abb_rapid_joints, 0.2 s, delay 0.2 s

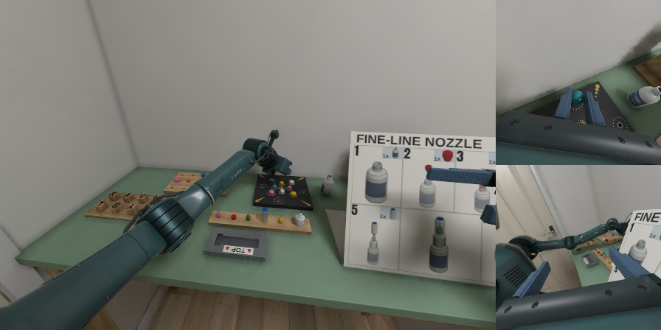R joints 31 37 17 111 -57 90 -26, 388 -229 1062, 12 99 -7, 99 -12 -12, 110. L joints 71 2 -44 44 -131 53 -7, 750 6 873, 65 -43 -62, -56 -83 0, 23. Torso joints 256. Base. Camera 119 18 1213, 87 18 -46, 20 -98 0
T_ROB_R: MoveAbsJ [30.6,37.3,17.3,111.1,-57.3,89.9,-25.5], vmax, fine, tool0;
T_ROB_R: g_MoveTo 110.0;
T_ROB_L: MoveAbsJ [71.3,1.8,-44.0,44.1,-131.4,52.6,-6.7], vmax, fine, tool0;
T_ROB_L: g_MoveTo 22.9;
Set_torso [255.8];
Set_base [0.0,0.0,0.0];

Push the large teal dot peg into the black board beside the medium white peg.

T_ROB_L: MoveAbsJ [70.8,1.6,-44.1,43.4,-131.3,51.7,-7.3], vmax, fine, tool0;
T_ROB_L: g_MoveTo 0.0;
Set_base [-0.2,0.1,0.0];
